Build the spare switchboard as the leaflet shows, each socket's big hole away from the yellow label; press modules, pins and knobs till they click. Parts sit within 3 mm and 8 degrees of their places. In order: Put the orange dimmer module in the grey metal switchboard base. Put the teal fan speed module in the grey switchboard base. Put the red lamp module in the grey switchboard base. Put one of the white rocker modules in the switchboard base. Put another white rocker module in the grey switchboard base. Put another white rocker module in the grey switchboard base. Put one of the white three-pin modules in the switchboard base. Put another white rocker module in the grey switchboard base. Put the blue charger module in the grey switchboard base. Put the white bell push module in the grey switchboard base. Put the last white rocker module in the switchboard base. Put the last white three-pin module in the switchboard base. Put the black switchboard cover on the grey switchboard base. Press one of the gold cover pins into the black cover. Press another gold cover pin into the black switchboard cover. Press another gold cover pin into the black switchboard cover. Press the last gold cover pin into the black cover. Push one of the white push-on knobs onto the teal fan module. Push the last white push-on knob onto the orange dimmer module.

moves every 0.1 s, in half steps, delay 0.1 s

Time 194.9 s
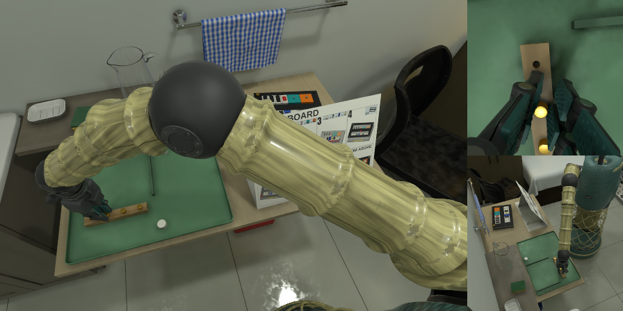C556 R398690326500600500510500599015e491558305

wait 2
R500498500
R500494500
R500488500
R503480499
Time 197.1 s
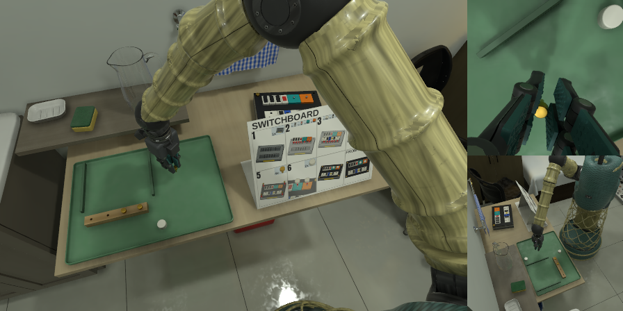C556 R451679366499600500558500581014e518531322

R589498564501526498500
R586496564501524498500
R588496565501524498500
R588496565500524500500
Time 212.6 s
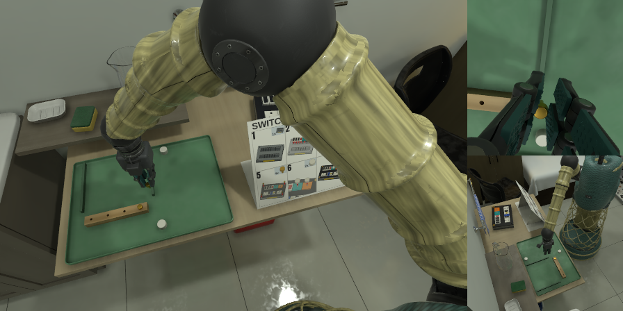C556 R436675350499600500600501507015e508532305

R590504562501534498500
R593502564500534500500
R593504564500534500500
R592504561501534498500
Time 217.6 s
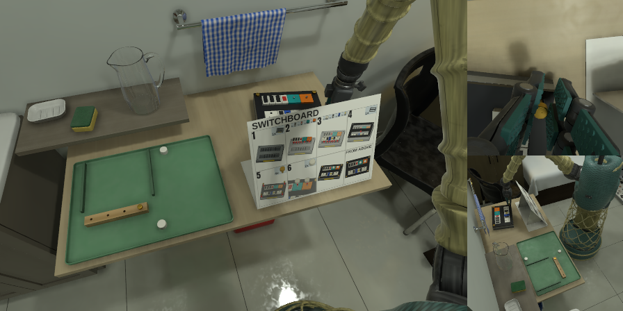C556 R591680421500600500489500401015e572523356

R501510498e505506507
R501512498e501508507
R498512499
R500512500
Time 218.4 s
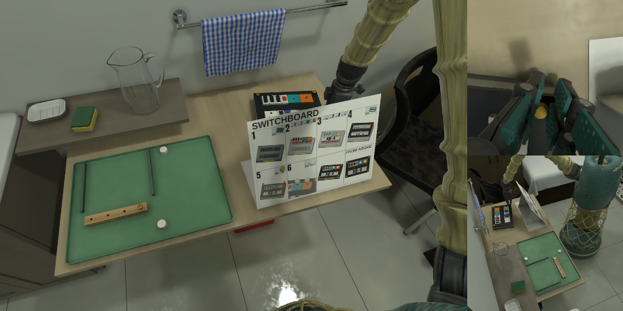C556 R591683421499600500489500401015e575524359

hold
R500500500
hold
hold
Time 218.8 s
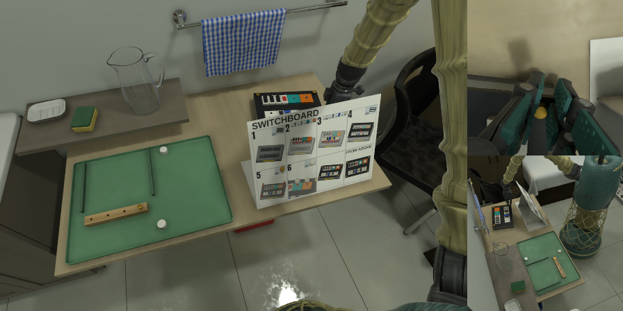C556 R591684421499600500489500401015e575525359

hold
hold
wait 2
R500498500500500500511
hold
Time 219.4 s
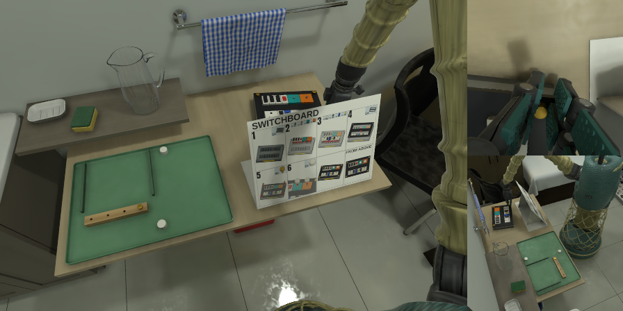C556 R591684421500600500489500401015e574525359

hold
R499498497
hold
R498494499
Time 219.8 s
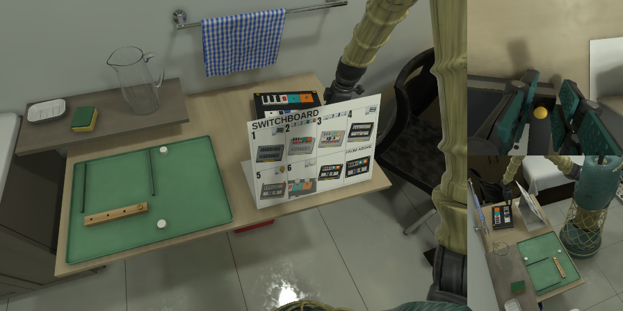C556 R591684421500600500489500401026e574525359

R496488498
R484474496500496500500
R466464492500490500503
R440464485500482500500
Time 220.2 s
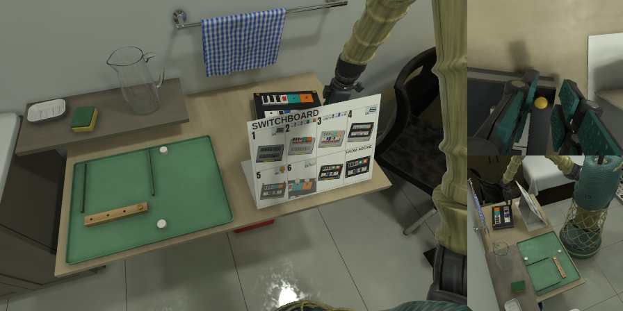C556 R589680421500600500491500400026e573523357

R420470481500476500500
R404482480500470500500
R395494477500466500500
R389502475500464500500
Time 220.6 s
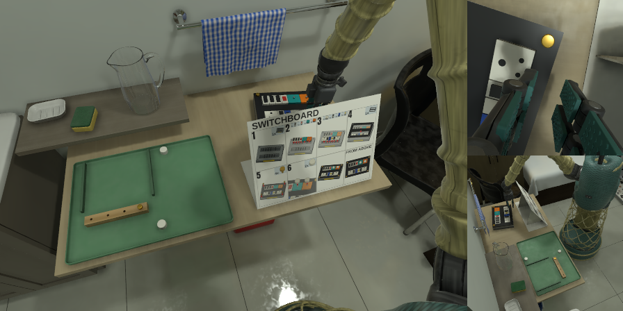C556 R571675416500600500511500401029e565519349

R389502475500464500500
R392500474500464500500
R391500471499464502500
R392502469501464503500
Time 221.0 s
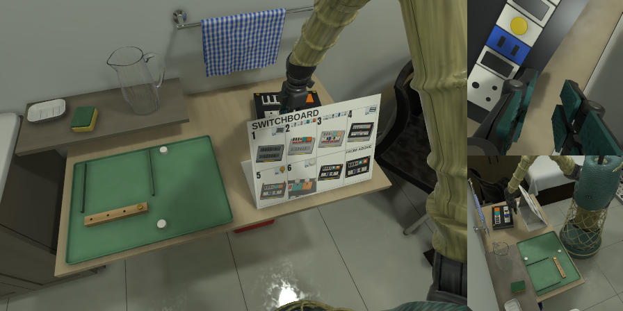C556 R546676411501600500538500407029e553519343

R393502468501464503500
R395502464499464502500
R394502461499464502500
R397504456499464502500
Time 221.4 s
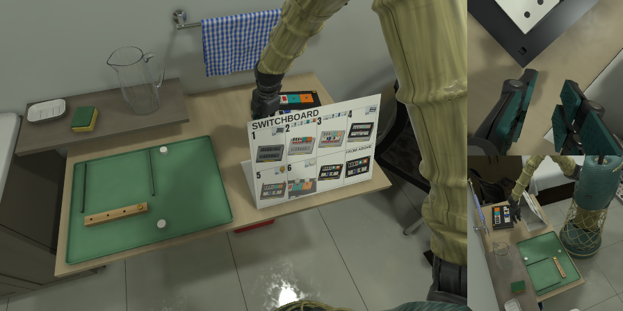C556 R523676403500600500562500421029e544520337

R399502455500466500500
R401502452500466500500e467506476
R402504445499464502500e471506478
R406504443501464503500e469506473
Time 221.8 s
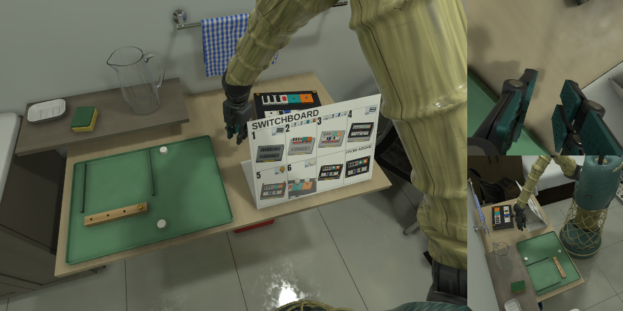C556 R501677393501600500580499440029e534522331

R408504439499464502500e468508470
R408502435499464502500e466508469
R409502436499464502500e466508469
R410500434499464502500e468508470
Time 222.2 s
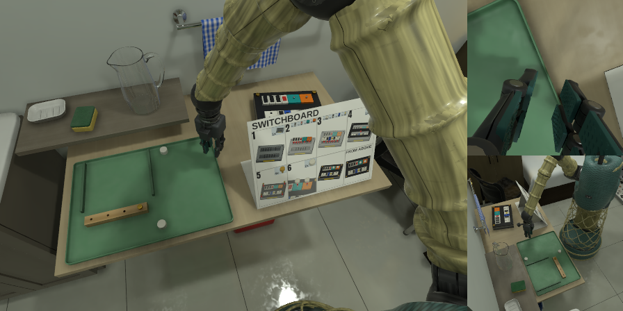C556 R480678379500600500593500464029e526524323

R411500432500464500500e469510468
R410498434500464500500e469510468
R409496431499464502500
R411494432499466502500
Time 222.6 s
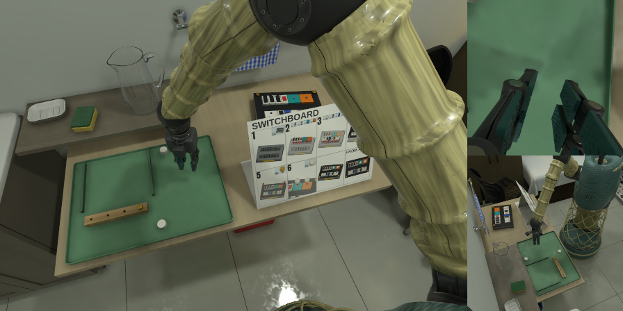C556 R460678364501600500600499491029e519526316

R411492432499466502500
R411492432499464502500
R411492432499464502500
R416496437500466500500
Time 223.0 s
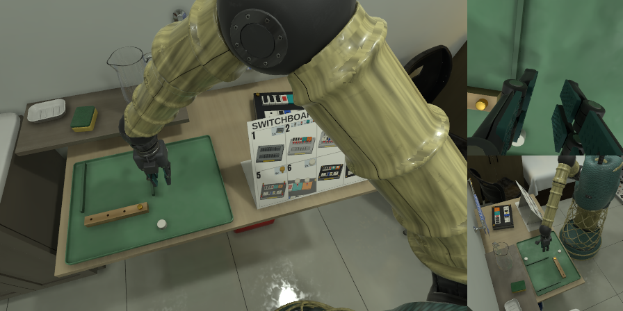C556 R441676349500600500598500518029e512529309

R423500440500468500500
R439508453499476502500
R458516467499484502500
R475518483499490502500
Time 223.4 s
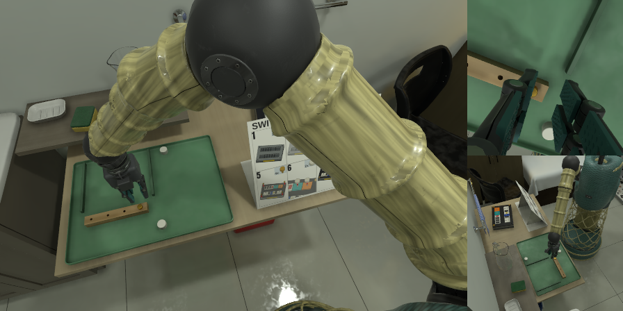C556 R426677337501600500592499538029e505535303

R491516491
R497508496
hold
hold
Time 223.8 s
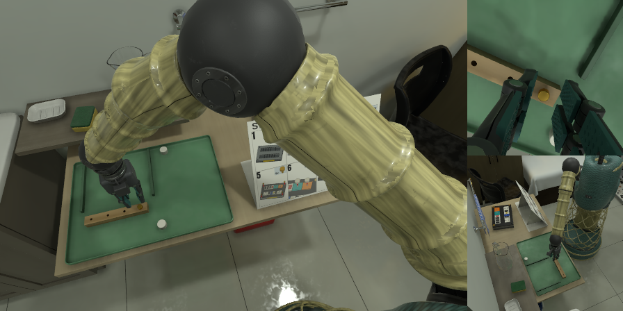C556 R424680335500600500591500541029e503538303

hold
hold
R501500503
hold
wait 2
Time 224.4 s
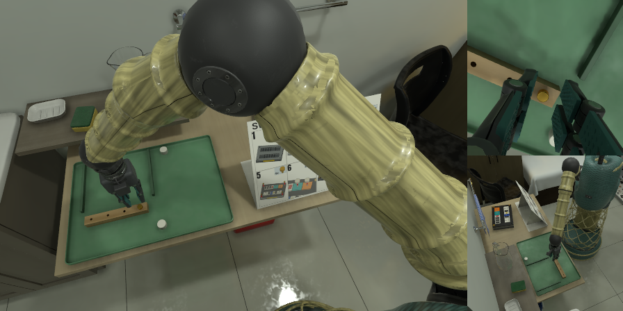C556 R424680336500600500591500541029e503538303

R501504498
R503510499
R502522501
R502530501
R500534500
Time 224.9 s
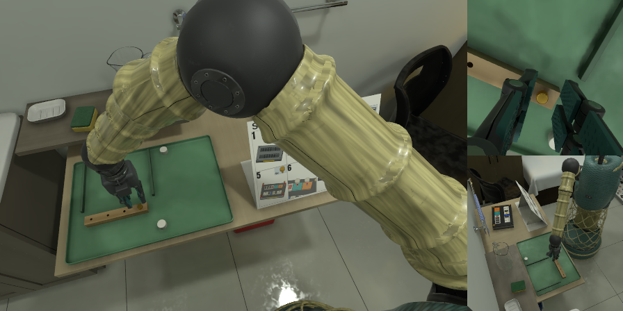C556 R424683336500600500591500541029e502539304

R500532500
R501520498
R501510498
hold
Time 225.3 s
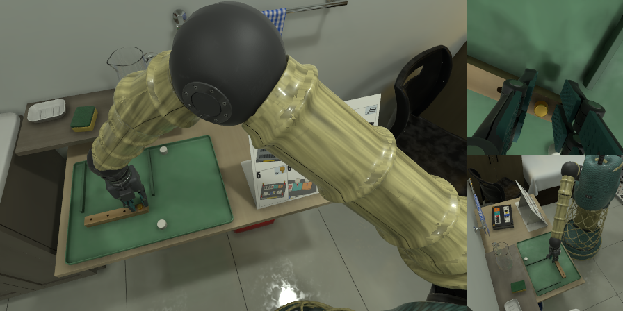C556 R424689336500600500591500541029e500543305

hold
R500500500500500500478
hold
hold
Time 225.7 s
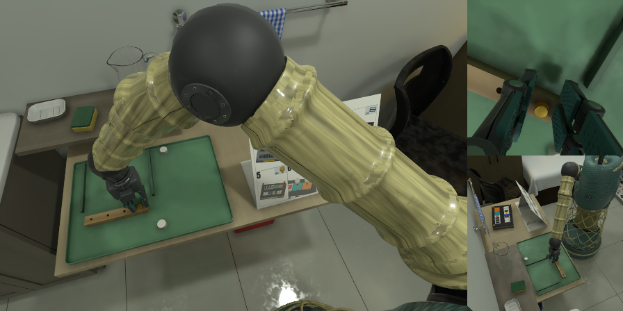C556 R424690336500600500591500541025e499543305

hold
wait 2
R500496500
R500492500
R502482501
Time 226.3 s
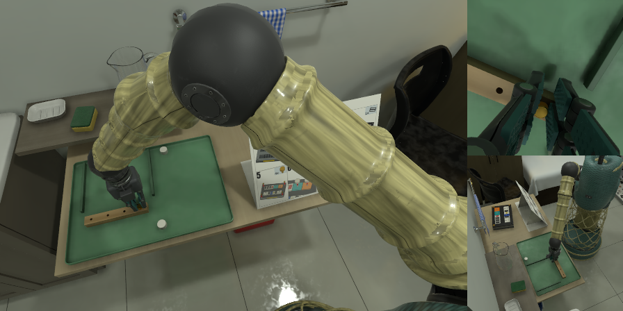C556 R424689336500600500591500541015e499543305

R504472502
R515468510500496500500
R530468524500490500500
R550478543500480500500
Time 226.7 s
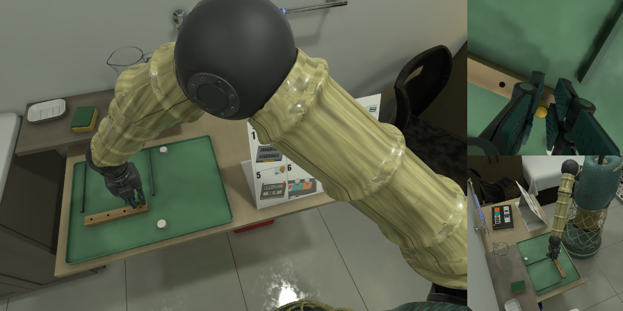C556 R425684337500600500591500542015e502539305

R567490559500472500500
R578498567500468500500
R583500570500466500500
R585498571500464500500e566484581
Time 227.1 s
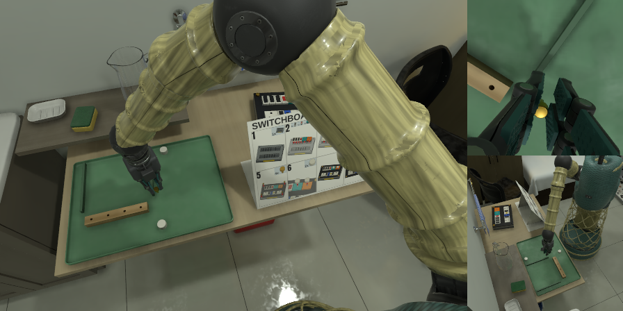C556 R439681349499600500581500559015e512533316

R585498571500462500500
R587498572499462497500
R588496570501464498500
R588494570500464500500
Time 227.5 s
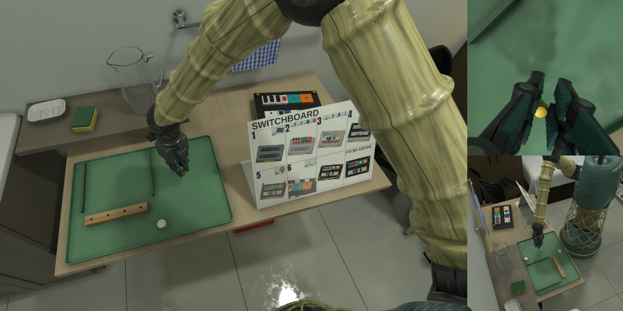C556 R458681365500600500561500579015e527530333

R587492567500464500500
R589492568501464498500
R586490569501464498500
R587488567500464500500
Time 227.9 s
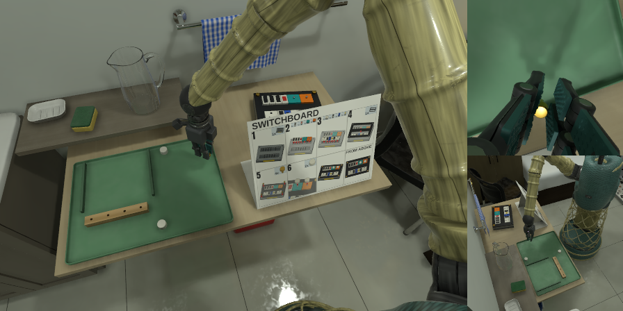C556 R477680380500600500538500593015e545528347

R589486568500464500500
R590486566500464500500e602504550
R586484564501464498500e602506546
R586484564501464498500e602508539
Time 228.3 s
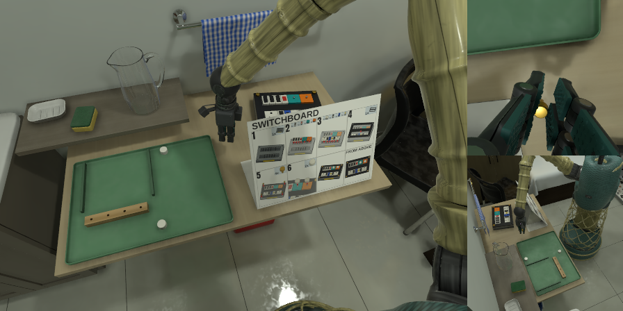C556 R497677395499600500511500599015e567528359

R586484564501464498500
R582490560500468500500
R572498553500474500500
R554508539501484498500
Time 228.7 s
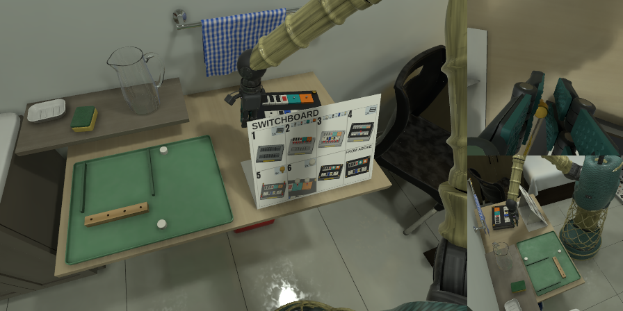C556 R515674410500600500484500599015e589531367

R536514527501492498500
R516514513501496498500
R505510503
R500506500
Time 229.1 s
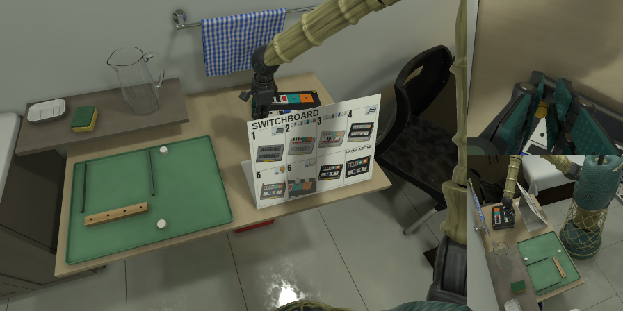C556 R524677416500600499475501597015e596534371

hold
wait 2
R501498498
hold
R499498497
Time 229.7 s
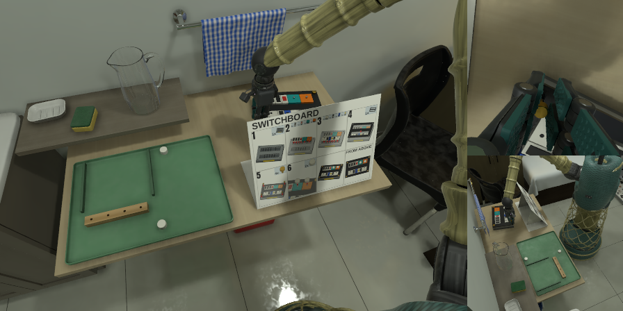C556 R524678416500600500476500597015e596534371

R499498497
R499498497
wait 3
R497502501
R497504501
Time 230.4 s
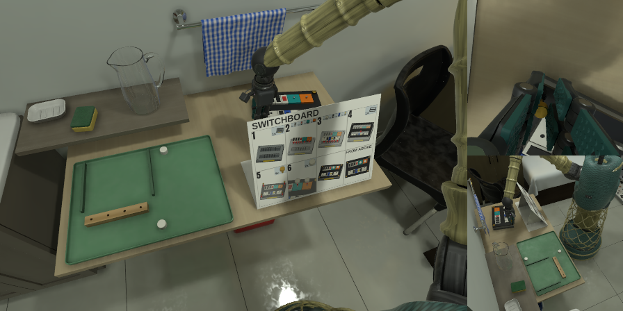C556 R524678416500600500476500597015e596534371

R497508501
R498508499
R500510500
R501510498502500501500
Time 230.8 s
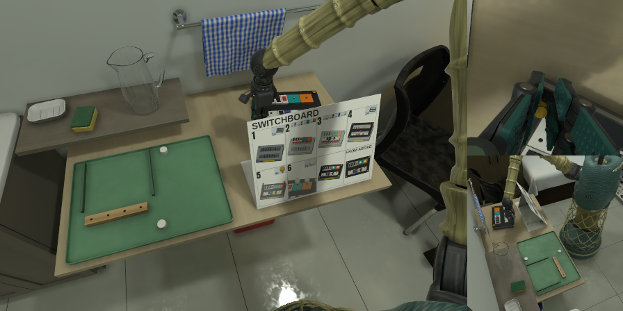C556 R524680416500600500476500597015e595535371

R501510498
R499508497
R499510497
R499512497
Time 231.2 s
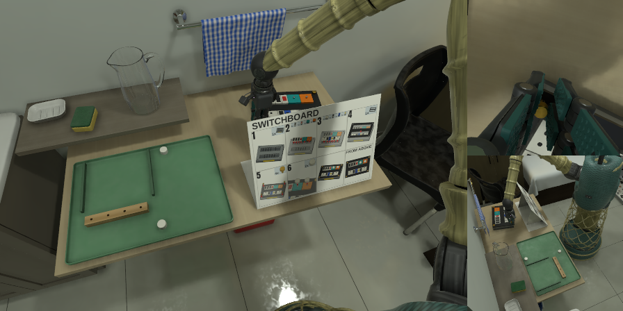C556 R524681416500600501475499597015e593536372

R501514498
R501512498
R501514498
R501518498
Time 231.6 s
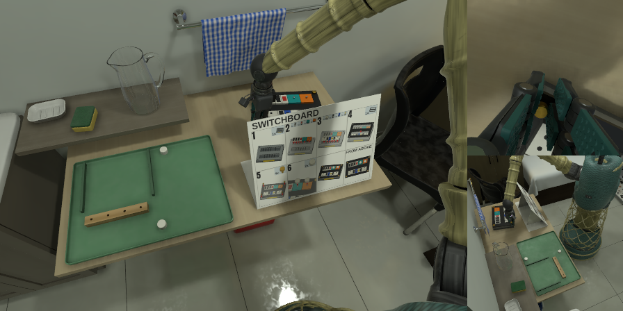C556 R524683416500600501475499597015e592537372

hold
hold
hold
R501504498
R501500498497500501511
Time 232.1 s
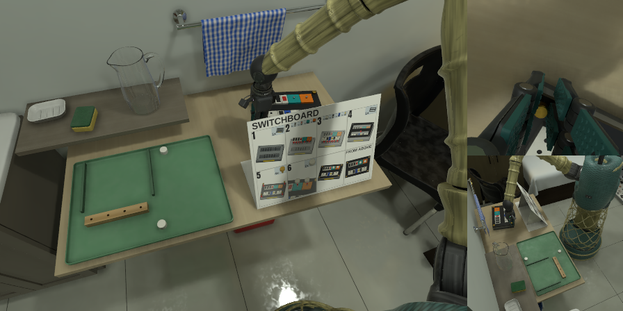C556 R524684417500600501475499597015e591537373

R501498498
hold
R499498497
hold
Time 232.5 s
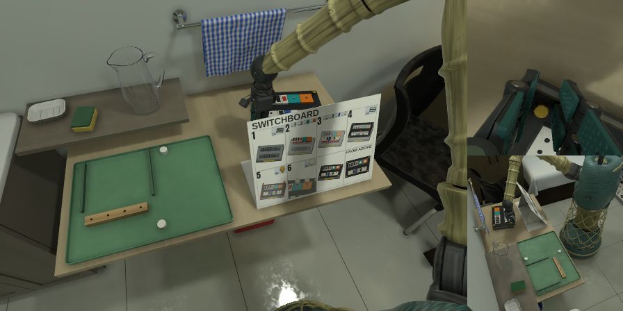C556 R524684416500600500475500597026e593538373

R499494497
R496488495
R484476487e502488492
R470468476502500501515e494482486
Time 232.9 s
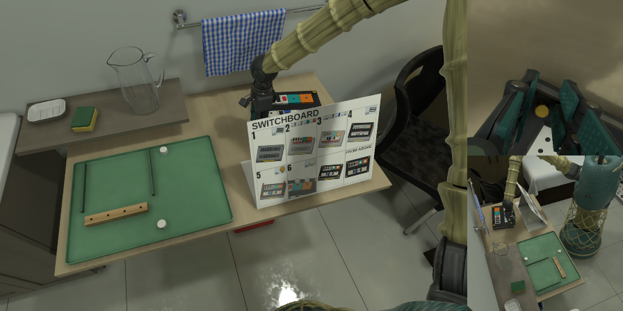C556 R524683416500600500475500597026e593537373

R452468457
R437474443
R424484434
R418496427
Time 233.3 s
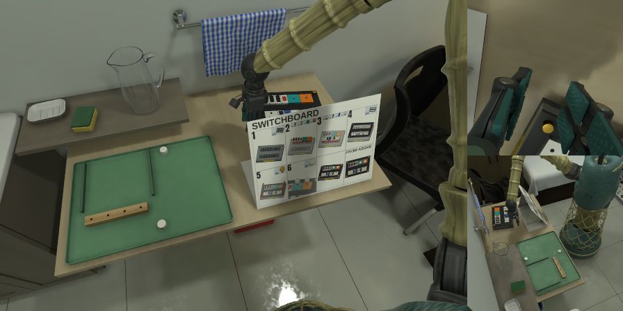C556 R514677408500600500476499597041e587532368

R419500422
R420502419
R423502418e431494472
R426504417
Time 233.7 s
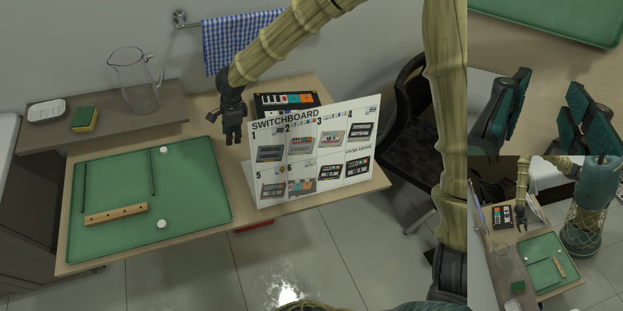C556 R496677391500600501476499597041e570529361

R428504416
R430504413
R432504409
R435504408
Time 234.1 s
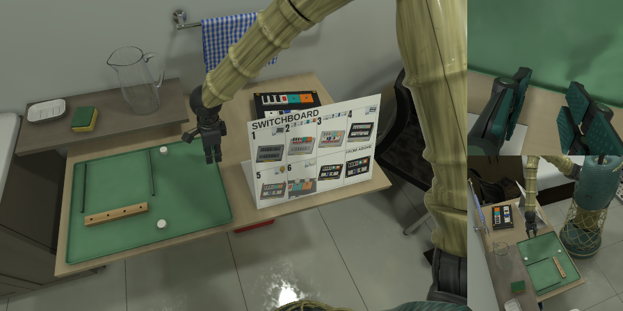C556 R480678372500600501475499597041e554527352

R438504410498500499500
R439504408e441502456
R437502407e443502453
R437502407e443502448
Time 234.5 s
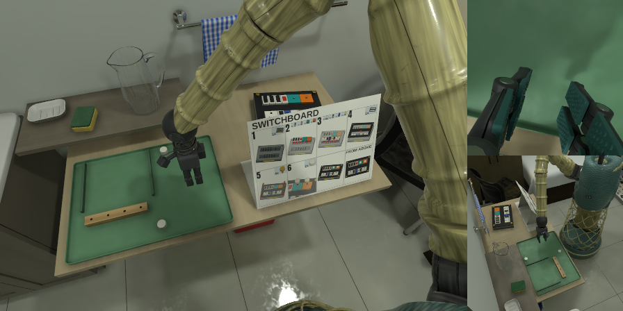C556 R466679352501600500475500597041e539526341

R437500407e445502445
R440500411e449504447
R445506418e450508452
R454514432e455512461
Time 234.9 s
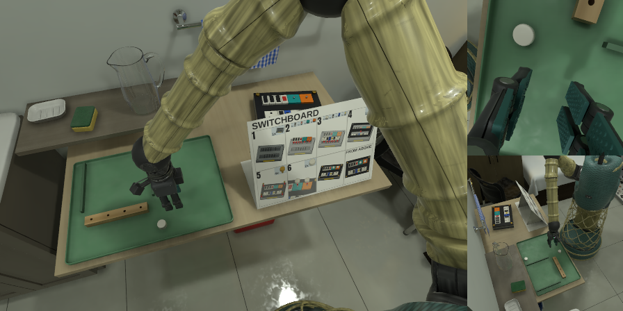C556 R452679332500600500475500597041e527527329

R466520451e464516473
R481522472e474516485
R491516486e485512494
R497508496e495506502
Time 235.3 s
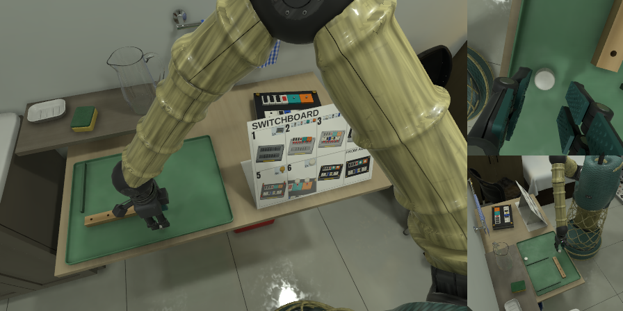C556 R445683320500600500475500597041e518530322

R501504498e499502502
hold
hold
hold
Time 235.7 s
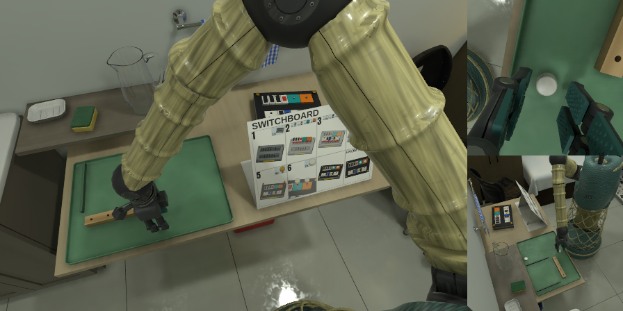C556 R445685320500600500475500597041e517531322

hold
hold
R499500502
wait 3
R500506500
R500512500
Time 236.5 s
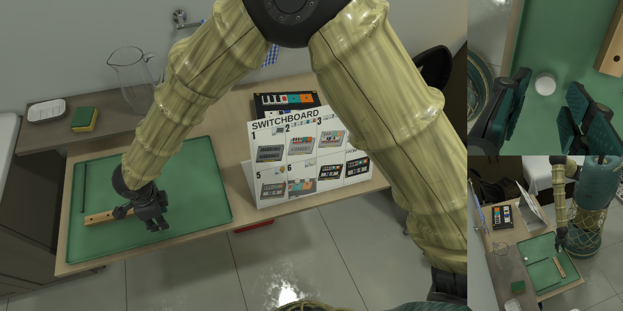C556 R444685320500600500475500597041e518531322

R498522499
R498530499
R497534501
R500532500
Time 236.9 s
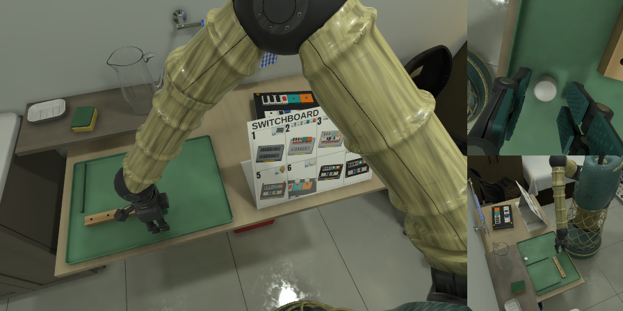C556 R444689320500600499475501597041e515534322

R500522500
R500510500502502501500
hold
hold
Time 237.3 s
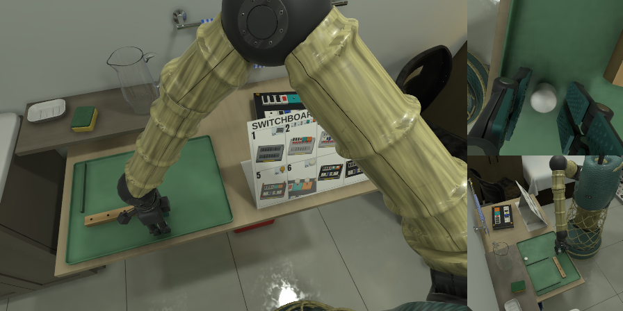C556 R444694320500600500476500597041e512537321

hold
R500500500500498500474
hold
R501500498500500500500
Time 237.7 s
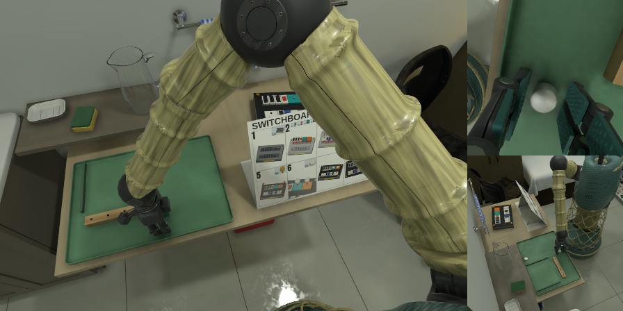C556 R444694320500600500476500597036e512537321

hold
hold
hold
R500496500
R500490500
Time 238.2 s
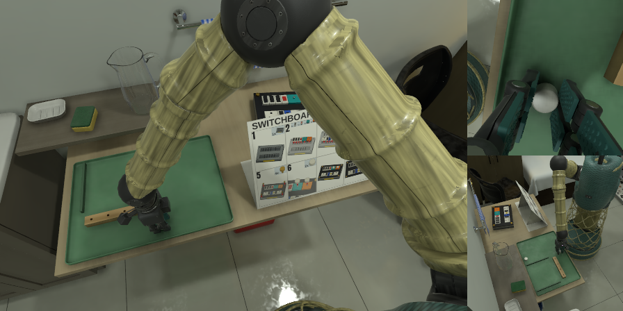C556 R444694320500600500476500597025e512537321

R503478504
R505466507
R511456519
R519454532e544474527
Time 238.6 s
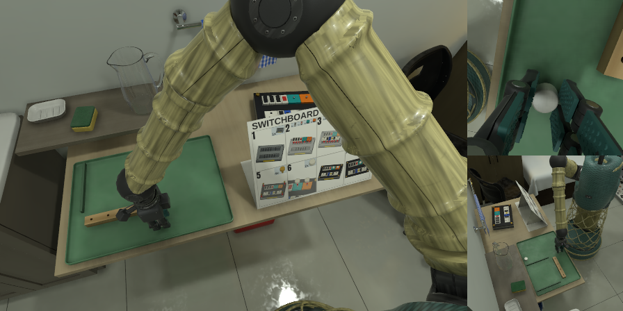C556 R445689321500600500476500597025e515534321

R529456549
R540462563
R549474575
R556488585
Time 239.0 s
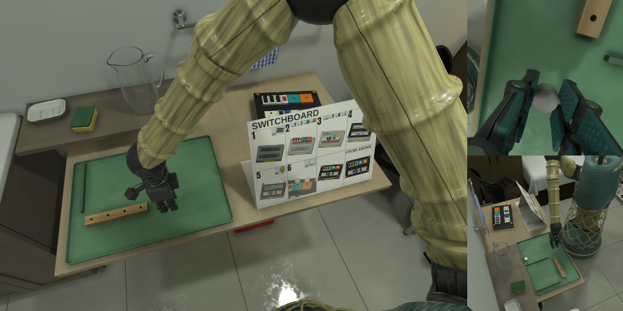C556 R452680333499600500476500597025e526528329

R558496593
R563500593
R563500591
R566500590e563504557
